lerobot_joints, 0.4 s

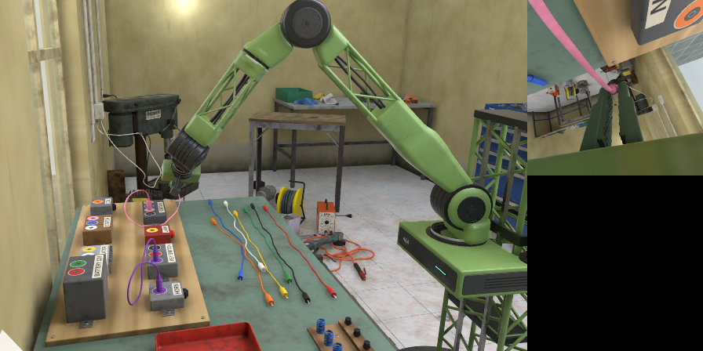R joints 8 41 103 -75 46 -40, 889 -280 916, 17 -72 -67, 99 10 13, 10. Torso joints 550. Base. Camera 882 1216 1374, -18 -95 -27, -98 18 2
{"j1.pos": 7.6, "j2.pos": 40.9, "j3.pos": 102.9, "j4.pos": -75.0, "j5.pos": 46.0, "j6.pos": -40.0, "grip.pos": 10, "t1.pos": 550.3, "forward.pos": 0.0, "left.pos": 0.0, "turn_left.pos": 0.0}

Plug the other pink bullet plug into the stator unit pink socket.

{"j1.pos": 7.2, "j2.pos": 40.2, "j3.pos": 93.6, "j4.pos": -49.9, "j5.pos": 44.5, "j6.pos": -52.4, "grip.pos": 0, "t1.pos": 550.2, "forward.pos": -0.1, "left.pos": 0.1, "turn_left.pos": 0.0}
